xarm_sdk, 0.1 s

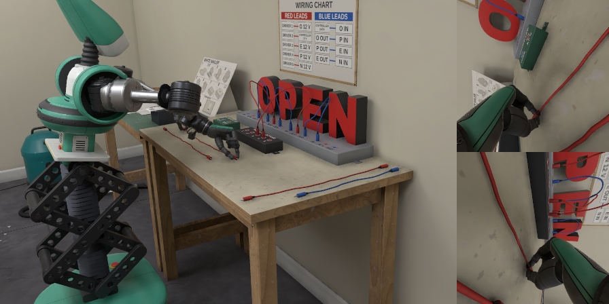R 491 -294 12, 4 -71 -70, 100 1 5, 0, tips 14 36 124, 16 58 125, 7 45 62, -10 42 56, -22 42 51. L 488 197 14, 3 53 -84, -100 -2 -5, 0, tips 14 -37 124, 16 -58 126, 6 -45 63, -10 -42 56, -22 -41 51. Base. Camera -260 -1800 578, 41 86 -31, 89 -45 -6
right.set_servo_cartesian([490.9, -293.8, 12.5, 175.5, 45.6, 87.3])
right.set_gripper_position(2)
right.move_thumb(13.6, 36.3, 123.9)
right.move_index(16.0, 57.7, 125.4)
right.move_middle(6.7, 45.3, 62.3)
right.move_ring(-10.0, 42.3, 56.0)
right.move_little(-21.9, 42.3, 51.1)
left.set_servo_cartesian([488.0, 197.0, 14.0, -176.9, 32.2, -87.3])
left.set_gripper_position(0)
left.move_thumb(13.7, -36.8, 124.0)
left.move_index(15.7, -58.2, 125.7)
left.move_middle(6.5, -45.0, 62.6)
left.move_ring(-10.3, -41.9, 56.2)
left.move_little(-21.7, -41.3, 51.2)
base.move(0.0, 0.0, 0.0)

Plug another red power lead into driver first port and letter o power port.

right.set_servo_cartesian([491.4, -294.4, 10.4, 175.9, 45.5, 87.5])
right.set_gripper_position(0)
right.move_thumb(16.1, 49.2, 119.8)
right.move_index(18.7, 43.3, 119.6)
right.move_middle(6.7, 45.2, 62.2)
right.move_ring(-10.5, 41.7, 56.7)
right.move_little(-21.3, 41.5, 51.7)
left.set_servo_cartesian([486.8, 196.3, 7.6, -177.5, 36.0, -88.2])
left.move_thumb(16.9, -49.5, 119.4)
left.move_index(18.6, -42.8, 120.0)
left.move_middle(6.4, -44.5, 63.3)
left.move_ring(-10.1, -41.9, 56.3)
left.move_little(-21.1, -40.5, 51.9)
